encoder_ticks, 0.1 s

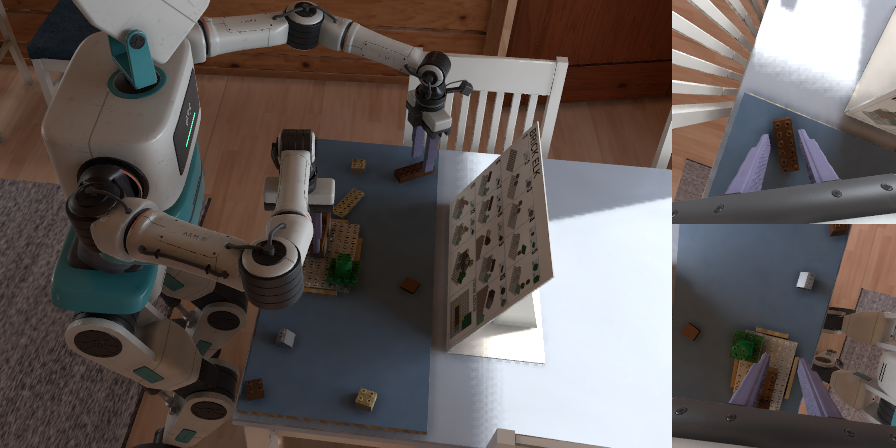R joints 95 28 -94 119 -87 85 2, 350 -64 132, 1 1 -100, -100 1 -1, 46. L joints 85 28 -97 48 -87 81 -135, 616 289 53, 0 0 -100, 43 -90 0, 46. Torso joints 303. Base. Camera 438 -1028 1224, -1 68 -73, 100 3 1
3130,2361,973,3399,1053,3019,2069,46,3018,2367,944,2590,1062,2964,509,46,303,0,0,2048

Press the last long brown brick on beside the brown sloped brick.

3120,2469,959,3482,1032,3018,2016,46,3018,2368,944,2592,1062,2964,510,46,302,0,0,2048
